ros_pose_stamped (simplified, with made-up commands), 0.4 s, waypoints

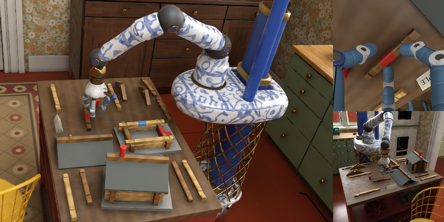R 553 -9 68, -1 -1 -100, 99 14 -1, 38, tips 0 -28 146, 23 13 147, -23 13 147. Base. Camera 876 1330 1077, -36 -74 -57, -93 32 17
pose: {position: {x: 0.5533, y: -0.0092, z: 0.0678}, orientation: {x: -0.657, y: -0.754, z: 0.005, w: 0.001}}
gripper: {position: 0.0382}
thumb: {thumb_x: 0.0000, thumb_y: -0.0275, thumb_z: 0.1464}
index: {index_x: 0.0232, index_y: 0.0135, index_z: 0.1465}
middle: {middle_x: -0.0234, middle_y: 0.0134, middle_z: 0.1466}
base: {forward: 0.0000, left: 0.0000, turn_left: 0.000}

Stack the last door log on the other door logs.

pose: {position: {x: 0.5823, y: -0.0364, z: 0.0472}, orientation: {x: -0.729, y: -0.684, z: 0.001, w: -0.001}}
gripper: {position: 0.0384}
thumb: {thumb_x: 0.0000, thumb_y: -0.0276, thumb_z: 0.1464}
index: {index_x: 0.0234, index_y: 0.0134, index_z: 0.1465}
middle: {middle_x: -0.0236, middle_y: 0.0134, middle_z: 0.1465}
base: {forward: 0.0001, left: -0.0001, turn_left: 0.000}
